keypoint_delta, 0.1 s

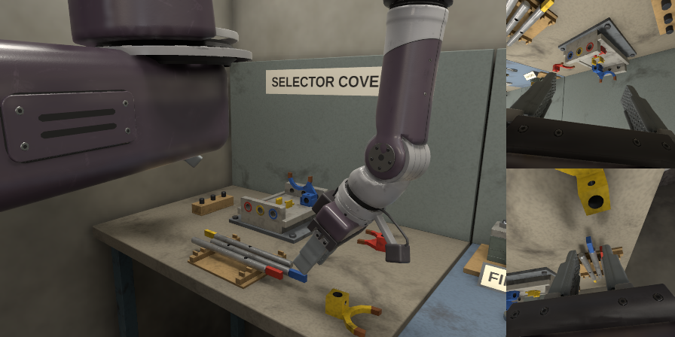R 91 282 571, -42 83 38, -67 0 -74, 34. L -129 156 845, 75 66 12, -4 -13 99, 94. Camera 345, 0 22 97, 100 1 0

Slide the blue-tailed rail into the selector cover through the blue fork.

R498503501499499500499499500 L500500500500499504500500496
